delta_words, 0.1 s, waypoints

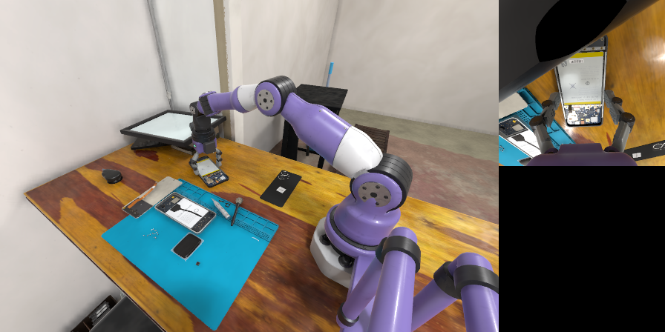R -138 407 550, -2 100 3, 82 0 57, 70. Camera 422, 0 59 81, 100 0 0

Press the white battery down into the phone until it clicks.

R up 1 close 3
